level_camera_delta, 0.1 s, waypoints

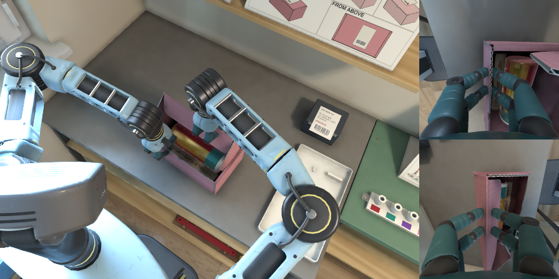R 44 713 426, 11 98 17, -56 20 -80, 9, tips 19 -15 126, 19 10 126, -19 9 125, -19 -15 127. L -100 850 434, 11 98 15, 57 -18 80, 0, tips 19 6 130, 19 -7 130, -19 -8 130, -19 5 130. Base. Camera 940, 5 88 48, 100 -5 0

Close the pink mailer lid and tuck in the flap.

R500500500500500500491t500504500i500493499m500495499r500512496 L500499501500499500501t500478487i500532478m500533477r500470478 B501500500
